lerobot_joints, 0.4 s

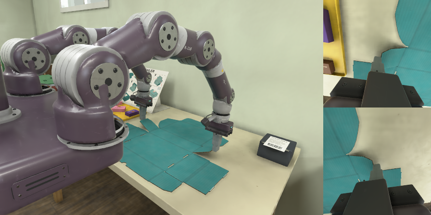R joints 2 62 24 49 -1 45 -1, 578 -211 51, 0 -1 -100, 0 -100 1, 0. L joints 5 69 6 63 -1 42 -4, 578 234 51, 0 1 -100, 0 -100 -1, 0. Torso joints 744. Base. Camera -113 -510 451, 71 63 -32, 67 -74 5
{"right_j1.pos": 2.1, "right_j2.pos": 61.8, "right_j3.pos": 23.7, "right_j4.pos": 49.1, "right_j5.pos": -0.9, "right_j6.pos": 45.4, "right_j7.pos": -1.3, "right_grip.pos": 0, "left_j1.pos": 4.6, "left_j2.pos": 69.2, "left_j3.pos": 5.6, "left_j4.pos": 63.0, "left_j5.pos": -1.1, "left_j6.pos": 41.9, "left_j7.pos": -3.9, "left_grip.pos": 0, "t1.pos": 743.8, "forward.pos": 0.0, "left.pos": 0.0, "turn_left.pos": 0.0}

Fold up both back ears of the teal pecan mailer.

{"right_j1.pos": -2.3, "right_j2.pos": 57.9, "right_j3.pos": 23.3, "right_j4.pos": 51.1, "right_j5.pos": -0.3, "right_j6.pos": 47.9, "right_j7.pos": 2.6, "right_grip.pos": 0, "left_j1.pos": 0.2, "left_j2.pos": 64.6, "left_j3.pos": 5.6, "left_j4.pos": 65.8, "left_j5.pos": -0.4, "left_j6.pos": 44.0, "left_j7.pos": 0.0, "left_grip.pos": 0, "t1.pos": 743.2, "forward.pos": 0.1, "left.pos": 0.0, "turn_left.pos": 0.0}
